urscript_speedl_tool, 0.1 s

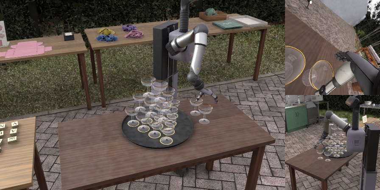R 385 904 1544, 0 100 1, 100 0 -10, 81, tips 13 -22 98, 18 100 98, 3 100 99, -10 100 96. Base. Camera 1055, -1 48 88, 100 3 0

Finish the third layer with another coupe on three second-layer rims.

speedl(in_tool([0.003, -0.002, 0.000, 0.00, 0.00, 0.00]), a=5)
rq_move(0)
set_thumb([0.000, 0.000, 0.000])
set_index([0.000, 0.000, 0.000])
set_middle([0.000, 0.000, 0.000])
set_ring([0.000, 0.000, 0.000])
set_base([0.000, 0.000, 0.00])
